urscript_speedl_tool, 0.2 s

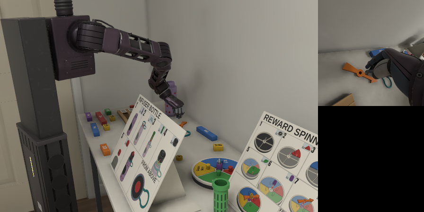R 69 535 1471, 8 99 12, 84 0 -54, 0, tips 13 32 105, 20 46 106, 5 43 106, -9 34 55, -18 33 50. Base. Camera 596, -2 31 95, 100 5 0

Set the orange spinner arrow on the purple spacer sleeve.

speedl(in_tool([0.004, 0.004, -0.002, 0.02, -0.10, -0.22]), a=5)
rq_move(151)
set_thumb([0.000, -0.075, 0.000])
set_index([0.001, 0.082, 0.000])
set_middle([0.000, 0.085, 0.000])
set_ring([0.000, 0.000, 0.000])
set_little([0.000, 0.000, 0.000])
set_base([0.000, 0.000, 0.00])
